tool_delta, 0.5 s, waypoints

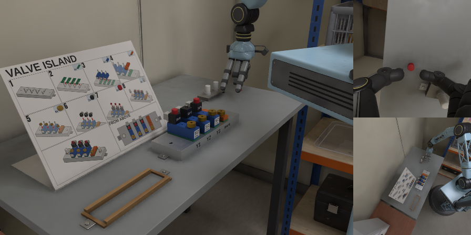R 260 425 1370, 0 100 0, -46 0 -89, 30, tips 0 -28 158, 30 124 157, 0 26 160, -30 125 157. Base. Camera 460, 0 39 92, 100 1 0

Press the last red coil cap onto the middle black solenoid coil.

R497499527500500500499t500501500i500499501m500499500r500501499 B501500500
